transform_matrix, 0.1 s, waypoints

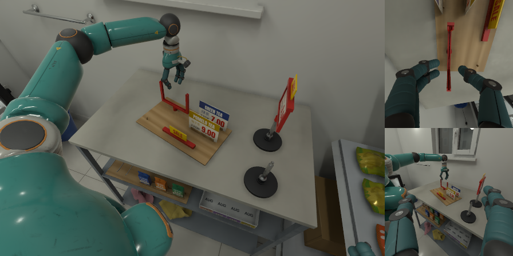R 321 -196 1171, 33 94 -7, 94 -33 8, 126, tips 0 -75 146, 12 74 147, -12 74 147. L 505 489 988, -1 1 -100, -96 -29 1, 35, tips 0 27 145, 12 -25 146, -12 -26 147. Base. Camera 177 -114 1487, 38 53 -76, 82 -57 1
right matrix: -0.055 0.941 0.335 0.321 0.096 -0.329 0.939 -0.196 0.994 0.084 -0.072 1.171; gripper: 0.126; thumb: 0.000 -0.075 0.146; index: 0.012 0.074 0.147; middle: -0.012 0.074 0.147
left matrix: 0.293 -0.956 -0.008 0.505 -0.956 -0.293 0.010 0.489 -0.012 0.005 -1.000 0.988; gripper: 0.035; thumb: 0.000 0.027 0.145; index: 0.012 -0.025 0.146; middle: -0.012 -0.026 0.147
base: 0.000 0.000 0.000

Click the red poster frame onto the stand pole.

right matrix: -0.059 0.940 0.335 0.320 0.093 -0.329 0.940 -0.195 0.994 0.086 -0.068 1.171
left matrix: 0.293 -0.956 -0.009 0.504 -0.956 -0.293 0.010 0.489 -0.012 0.005 -1.000 0.965; gripper: 0.027; thumb: 0.000 0.022 0.145; index: 0.012 -0.021 0.146; middle: -0.012 -0.021 0.147
